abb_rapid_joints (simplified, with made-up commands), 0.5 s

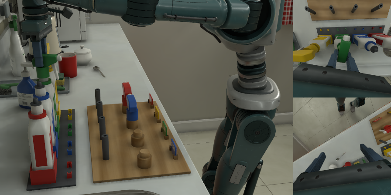R joints 121 50 -95 115 -64 98 -114, 371 -190 317, 0 0 -100, 0 100 0, 110. L joints 98 34 -90 48 -88 98 -163, 608 334 239, -1 0 -100, -5 100 0, 27. Torso joints 492. Base. Camera 166 1354 569, 13 -91 -38, -99 -14 0
T_ROB_R: MoveAbsJ [120.5,50.1,-95.1,115.5,-64.4,98.1,-113.6], v10, fine, tool0;
T_ROB_R: g_MoveTo 110.0;
T_ROB_L: MoveAbsJ [98.2,33.9,-90.0,47.6,-87.9,98.2,-163.4], v10, fine, tool0;
T_ROB_L: g_MoveTo 26.6;
Set_torso [491.8];
Set_base [0.0,0.0,0.0];

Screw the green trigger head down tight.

T_ROB_L: MoveAbsJ [98.2,33.9,-90.0,47.6,-88.1,98.0,-165.7], v10, fine, tool0;
T_ROB_L: g_MoveTo 50.2;
